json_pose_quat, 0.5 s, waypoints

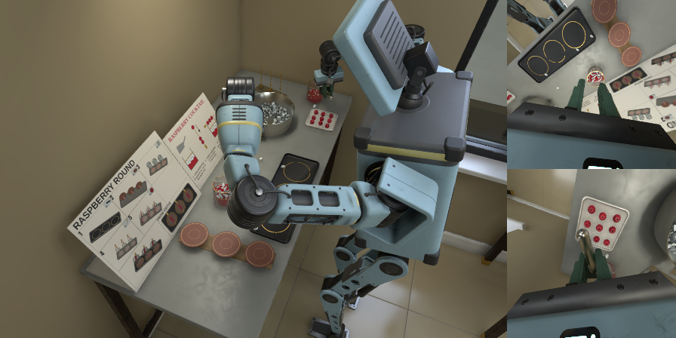R 337 -452 996, -8 -11 -99, 83 54 -13, 15. L 438 181 1188, 0 -1 -100, 71 70 0, 25. Base. Camera 81 900 1970, 27 -62 -74, -91 -42 1
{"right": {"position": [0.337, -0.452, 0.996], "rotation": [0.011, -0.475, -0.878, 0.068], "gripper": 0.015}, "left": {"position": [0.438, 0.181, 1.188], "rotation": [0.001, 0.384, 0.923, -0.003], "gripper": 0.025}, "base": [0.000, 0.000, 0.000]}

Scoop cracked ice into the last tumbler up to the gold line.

{"right": {"position": [0.343, -0.461, 1.012], "rotation": [0.097, -0.467, -0.879, 0.016], "gripper": 0.000}}
